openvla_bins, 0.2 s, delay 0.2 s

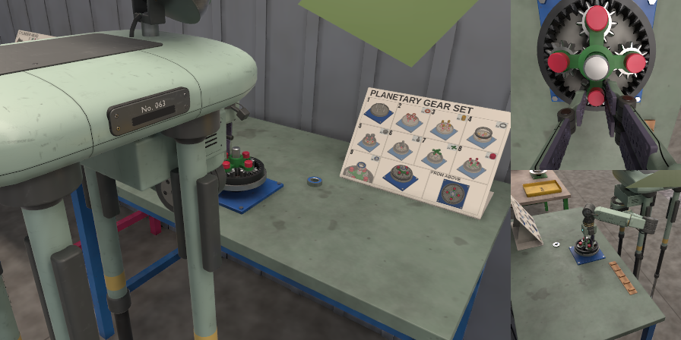R -90 -55 1228, -1 90 44, -60 35 -72, 25. Base. Camera 600, 1 -90 -44

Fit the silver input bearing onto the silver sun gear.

145 109 120 128 128 128 121 128 128 128
